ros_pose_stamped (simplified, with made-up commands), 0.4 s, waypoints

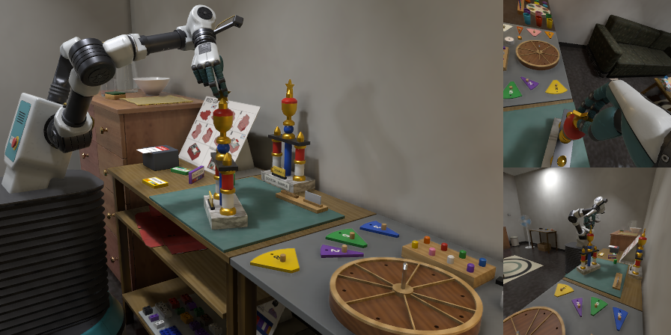R 378 -626 1086, 20 -17 -97, -65 -76 0, 7, tips 17 35 124, 26 58 126, 4 56 124, -10 43 56, -22 41 51. Base. Camera -312 -1626 1210, 60 76 -27, 78 -62 0
pose: {position: {x: 0.3779, y: -0.6256, z: 1.0855}, orientation: {x: 0.929, y: -0.346, z: 0.123, w: 0.045}}
gripper: {position: 0.0066}
thumb: {thumb_x: 0.0169, thumb_y: 0.0354, thumb_z: 0.1244}
index: {index_x: 0.0255, index_y: 0.0576, index_z: 0.1259}
middle: {middle_x: 0.0042, middle_y: 0.0564, middle_z: 0.1235}
ring: {ring_x: -0.0104, ring_y: 0.0426, ring_z: 0.0559}
little: {little_x: -0.0219, little_y: 0.0413, little_z: 0.0507}
base: {forward: 0.0000, left: 0.0000, turn_left: 0.000}

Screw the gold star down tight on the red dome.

pose: {position: {x: 0.3792, y: -0.6283, z: 1.0994}, orientation: {x: 0.941, y: -0.313, z: 0.118, w: 0.038}}
gripper: {position: 0.0246}
thumb: {thumb_x: 0.0156, thumb_y: 0.0263, thumb_z: 0.1243}
index: {index_x: 0.0238, index_y: 0.0666, index_z: 0.1259}
middle: {middle_x: 0.0059, middle_y: 0.0657, middle_z: 0.1247}
ring: {ring_x: -0.0104, ring_y: 0.0403, ring_z: 0.0622}
little: {little_x: -0.0220, little_y: 0.0402, little_z: 0.0549}
base: {forward: 0.0000, left: 0.0001, turn_left: 0.000}
